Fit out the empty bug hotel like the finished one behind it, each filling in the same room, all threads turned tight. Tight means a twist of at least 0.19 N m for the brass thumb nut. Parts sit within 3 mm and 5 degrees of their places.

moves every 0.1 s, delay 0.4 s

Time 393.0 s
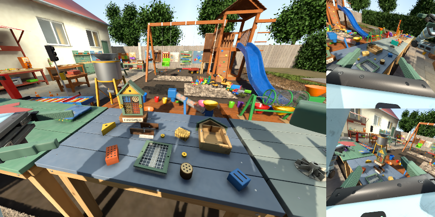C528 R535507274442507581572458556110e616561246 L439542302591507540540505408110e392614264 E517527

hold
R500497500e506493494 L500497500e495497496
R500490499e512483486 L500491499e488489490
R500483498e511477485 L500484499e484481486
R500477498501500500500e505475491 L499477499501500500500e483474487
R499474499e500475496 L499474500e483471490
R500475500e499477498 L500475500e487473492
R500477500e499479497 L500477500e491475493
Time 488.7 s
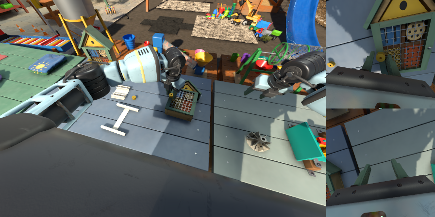C557 R608603334512594532595498469059e627554244 L510616347501600500581500442034e440562313 E515556

L500501500500446501500
L500500500499446500500
L500500500500445500500
L500500500500449500500
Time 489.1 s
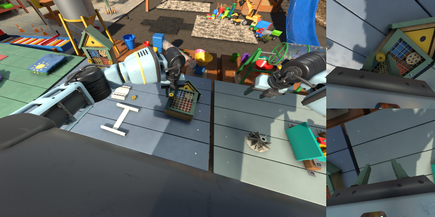C557 R608603334512594532595498469059e627554244 L510616347501600501598499518034e440564313 E515556

L500500500500468500500
L500500500500488500500
hold
hold
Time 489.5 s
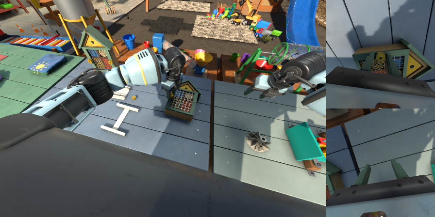C557 R608603334512594532595498469059e627554244 L510616346500600500555499583034e441567312 E515556

L500500500500500500466
hold
hold
hold
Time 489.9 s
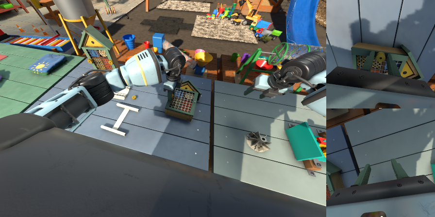C557 R608603334512594532595498469059e627554244 L510616346500600500538499592034e441568311 E515556

L500500500500504500500
L500500500500523500500
L500500500500543500500
L500500500500552500500
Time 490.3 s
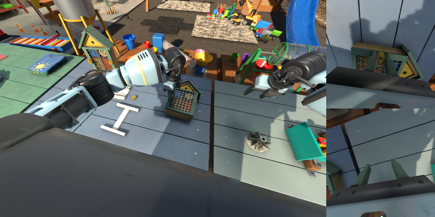C557 R608603334512594532595498469059e627554244 L510616347500600501538499592023e441568311 E515556

L500500500500554500500
L500500500500554500500
L500500500500554500500
L500500500500554500500
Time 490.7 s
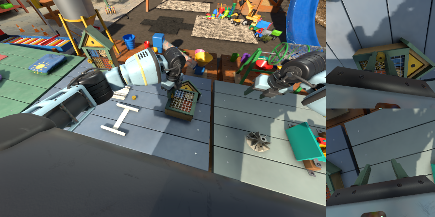C557 R608603334512594532595498469059e627554244 L510616347500600500573499568023e441567312 E515556

L500500500500555500500
L500500500500555500500
L500500500500555500500
L500500500500555500500
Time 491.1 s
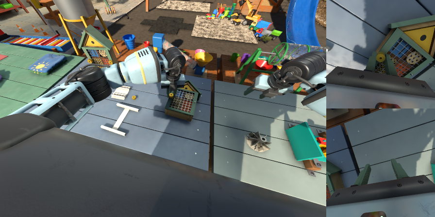C557 R608603334512594532595498469059e627554244 L510616347500600500600500496023e440564313 E515556

L500500500500555500500
L500500500500555500500
L500500500500554499500
L500500500500554499500
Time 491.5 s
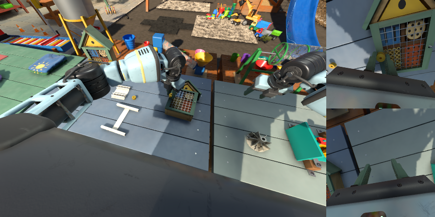C557 R608603334512594532595498469059e627554244 L510616347500600500565500424023e440561313 E515556

L500500500500555500500
L500500500500555500500
L500500500500555500500
L500500500500555500500
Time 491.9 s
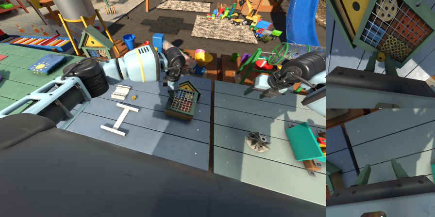C557 R608603334512594532595499469059e627554244 L510616347500600500491500400023e440559314 E515556

L500500500500555500500
L500500500500554500500
L500500500500554500500
L500500500500555500500
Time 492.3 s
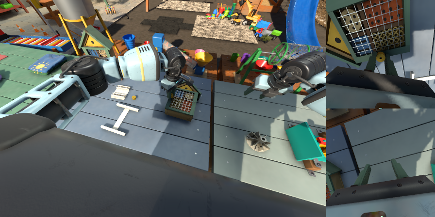C557 R608603334512594532595498469059e627554244 L510616347500600500422500438023e440557314 E515556

L500500500500555500500
L500500500500555500500
L500500500500551500500
L500499500500532500500
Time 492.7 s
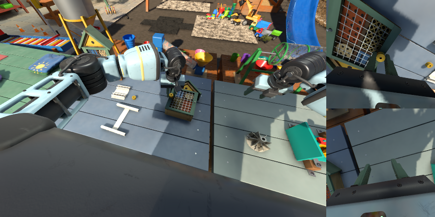C557 R608603334512594532595498469059e627554244 L510616347500600500401500513023e440556315 E515556

hold
hold
hold
hold
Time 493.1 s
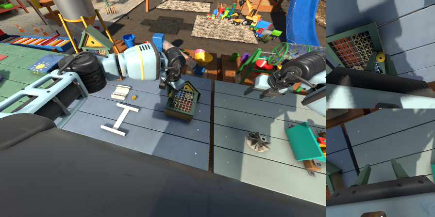C557 R608603334512594532595498469059e627554244 L510616347500600501437500578023e440554315 E515556

hold
L499498500
hold
hold
hold
L500498500500500500511
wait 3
L500501500499488500500
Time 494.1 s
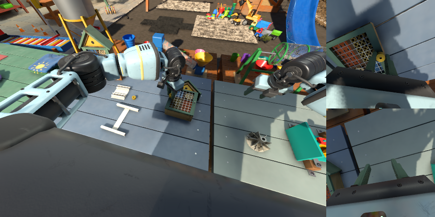C557 R608603334512594532595499469059e627554244 L510616346500600501440500580023e440554315 E515556

L500501500500467500500
L500500500500452500500
L500500500500447500500
L500500500500446500500
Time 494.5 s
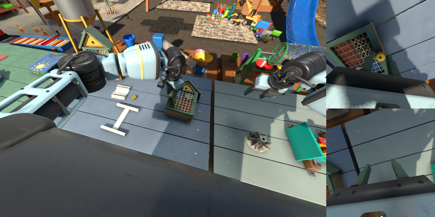C557 R608603334512594532595498469059e627554244 L510616347500600501440500580034e440554315 E515556

L500500499500445500500
L500500499500445500500
L500500500500446500500
L500500501500446500500
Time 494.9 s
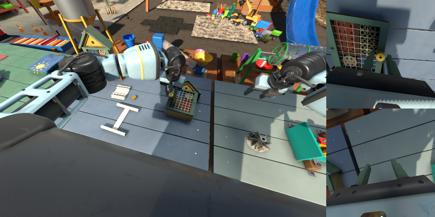C557 R608603334512594532595498469059e627554244 L510616347500600500405500531034e440555315 E515556

L500500500500445500500
L500500500500445500500
L500500500500446500500
L500500500500446500500
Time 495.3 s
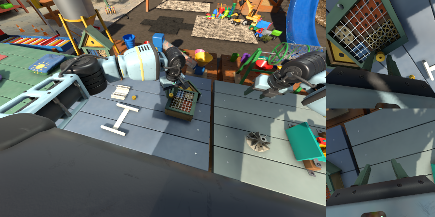C557 R608603334512594532595498469059e627554244 L510616346500600500412500453034e440557315 E515556

L500500500500445500500
L500500500500445500500
L500500500500446500500
L500500500500446500500
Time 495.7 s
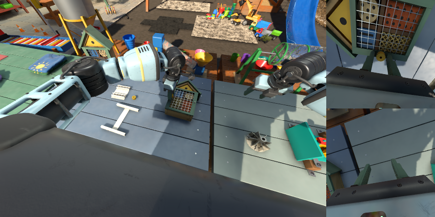C557 R608603334512594532595498469059e627554244 L510616347500600500473500404034e440558314 E515556

L500500500500446500500
L501500500500446500500
L500501499500445500500
L500500500500445500500
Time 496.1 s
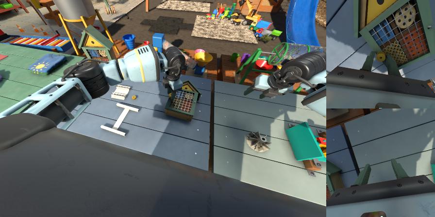C557 R608603334512594532595499469059e627554244 L510616347501600500551500414034e440561314 E515556

L500500500499446500500
L500500500499446500500
L500501500500445501500
L500500500500445501500
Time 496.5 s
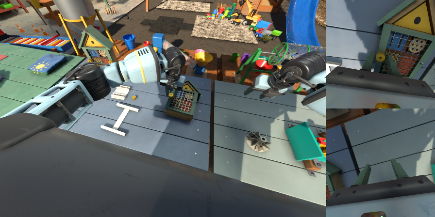C557 R608603334512594532595498469059e627554244 L510616347501600500594500467034e440563313 E515556

L500500500500446500500
L500500500500458500500
L500500500500479500500
hold
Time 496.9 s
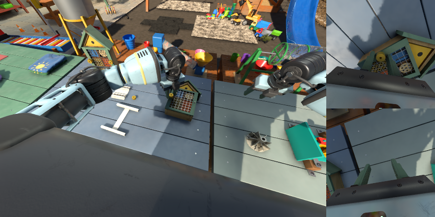C557 R608603334512594532595498469059e627554244 L510616347500600500584500554034e441566312 E515556

L500500500
hold
hold
hold
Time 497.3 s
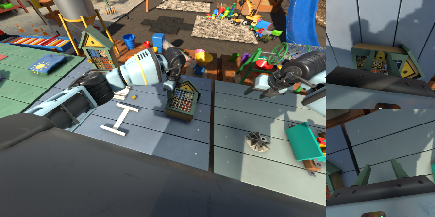C557 R608603334512594532595498469059e627554244 L510616347500600500540500592034e441568311 E515556

L500501500
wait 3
L500500500500500500466
hold
hold
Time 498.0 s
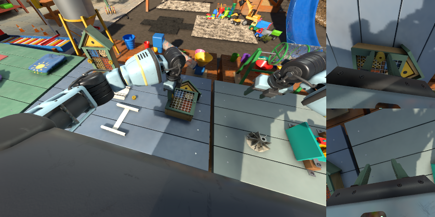C557 R608603334512594532595498469059e627554244 L510616347500600500540500592034e441568311 E515556

hold
L500500500500512500500
L500500500500533500500
L500500500500548500500
L500500500500554500500
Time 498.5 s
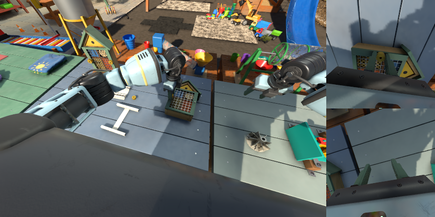C557 R608603334512594532595498469059e627554244 L510616347500600500540500592023e441568311 E515556

L500500500500555500500
L500500500500554500500
L500500500500554500500
L500500500500555500500
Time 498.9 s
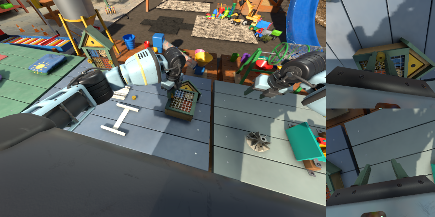C557 R608603334512594532595498469059e627554244 L510616347500600500573500568023e441566312 E515556

L500500500500555499500
L500500500500554499500
L500500500500554500500
L500500500500555500500
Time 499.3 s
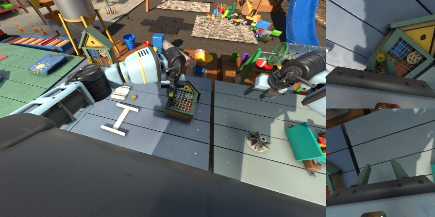C557 R608603334512594532595498469059e627554244 L510616347500600500600500505023e440563313 E515556

L500500500500554500500
L500500500500554500500
L500500500500554499500
L500500500500554499500
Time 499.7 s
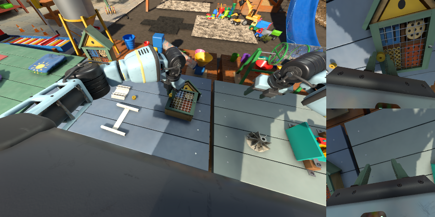C557 R608603334512594532595498469059e627554244 L510616347500600500565500424023e440561314 E515556

L500500500500555500500
L500500500500555500500
L500500500500554500500
L500500500500554500500
